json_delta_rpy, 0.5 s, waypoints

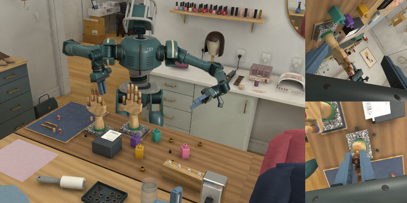R 529 -205 272, 9 15 -98, 87 -49 0, 14. L 545 305 212, 37 -85 -38, 72 0 70, 100. Base. Camera 2016 -13 960, -89 5 -45, 4 100 3

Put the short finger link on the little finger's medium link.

{"right": {"position": {"x": 0.3, "y": 0.5, "z": -22.0}, "rotation": {"roll": 0.0, "pitch": 0.0, "yaw": -0.1}, "grip": 0.00}, "left": {"position": {"x": 0.0, "y": -0.2, "z": 0.0}}}
